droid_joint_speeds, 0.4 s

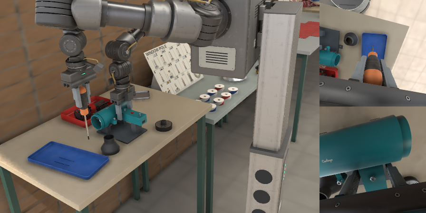R joints 78 -8 -114 66 -65 -2 -3, 501 24 75, 0 0 -100, -19 -98 0, 56. L joints 109 45 -119 115 -70 7 148, 470 320 273, -1 -1 -100, 19 98 -1, 29. Torso joints 885. Base. Camera -276 1201 791, 41 -80 -44, -90 -44 -4

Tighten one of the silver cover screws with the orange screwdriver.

[0.12, 0.05, 0.09, 0.18, -0.11, 0.02, 0.09, 0.49, -0.07, -0.22, 0.08, -0.03, 0.02, 0.00, 0.04, 1.00, 0.000, 0.000, 0.000, 0.000]
